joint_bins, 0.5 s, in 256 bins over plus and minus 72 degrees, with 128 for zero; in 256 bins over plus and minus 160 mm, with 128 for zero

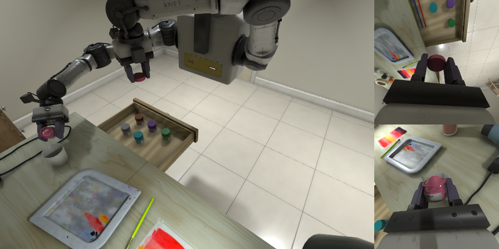R joints 76 39 -75 70 111 -34 143, 743 -193 181, 59 68 -43, 76 -65 0, 39. L joints 136 12 -118 87 136 -81 126, 496 18 366, 0 0 -100, -92 40 0, 38. Torso joints 184. Base. Camera 839 443 661, -59 -42 -69, -58 82 0

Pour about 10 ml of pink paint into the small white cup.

128 128 128 128 128 128 127 79 128 128 128 128 128 128 128 0 128 128 128 128
